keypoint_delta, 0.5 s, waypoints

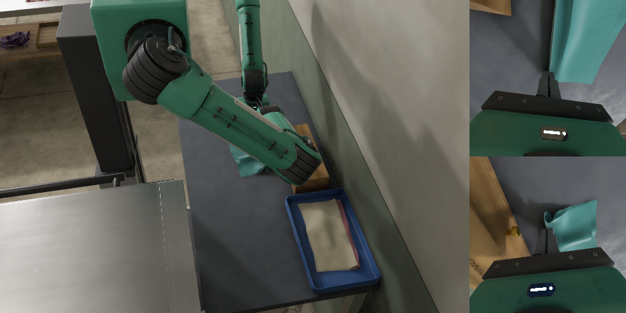R 106 1243 1074, 0 100 1, -98 0 -18, 2. L 63 1245 1255, 1 100 1, -99 1 -16, 2. Base. Camera 2126, 0 75 66, 100 0 0

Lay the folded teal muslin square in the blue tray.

R501502501506501499497501498 L501502501505499501496499499 B500500500
